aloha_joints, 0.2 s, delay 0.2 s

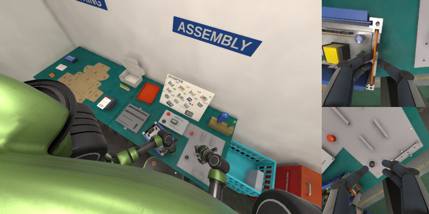R joints 3 -36 120 33 -59 122, 283 -180 149, 1 0 -100, -73 -69 -1, 30, tips 0 -24 145, 12 23 146, -12 23 147. L joints -36 -17 93 36 -73 90, 262 27 52, 4 8 -100, -42 -90 -9, 8, tips 0 13 145, 12 -13 146, -12 -13 146. Torso joints 810. Base. Camera 92 23 1015, 45 18 -87, 36 -93 0
[-0.623, -0.291, 1.620, 0.634, -1.269, 1.577, 0.07, 0.000, 0.013, 0.145, 0.012, -0.013, 0.146, -0.012, -0.013, 0.146, 0.053, -0.621, 2.096, 0.577, -1.024, 2.138, 0.24, 0.000, -0.024, 0.145, 0.012, 0.023, 0.146, -0.012, 0.023, 0.147, 0.810, 0.000, 0.000, 0.000]

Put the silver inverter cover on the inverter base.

[-0.622, -0.296, 1.640, 0.632, -1.282, 1.586, 0.14, 0.000, 0.018, 0.145, 0.012, -0.017, 0.146, -0.012, -0.018, 0.147, 0.053, -0.621, 2.096, 0.577, -1.024, 2.138, 0.24, 0.000, -0.025, 0.145, 0.012, 0.023, 0.146, -0.012, 0.023, 0.147, 0.810, 0.000, 0.000, 0.000]
